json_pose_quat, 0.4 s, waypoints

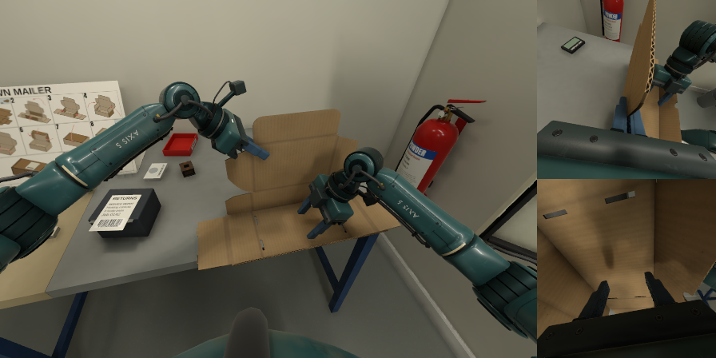R 469 -130 893, 6 42 -90, -98 -17 -14, 62. L 558 -23 1049, 14 -73 -67, -98 -18 -1, 2. Base. Head -4 41. Camera 113 -5 1353, 75 -5 -65, -7 -100 0
{"right": {"position": [0.469, -0.130, 0.893], "rotation": [0.186, -0.756, 0.616, 0.115], "gripper": 0.062}, "left": {"position": [0.558, -0.023, 1.049], "rotation": [0.255, 0.702, -0.586, 0.315], "gripper": 0.002}, "base": [0.000, 0.000, 0.000], "head": [-0.069, 0.715]}

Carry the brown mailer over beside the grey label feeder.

{"right": {"position": [0.407, -0.114, 0.938], "rotation": [0.297, -0.754, 0.584, 0.050], "gripper": 0.052}, "left": {"position": [0.558, -0.025, 1.041], "rotation": [0.261, 0.705, -0.580, 0.313], "gripper": 0.000}}
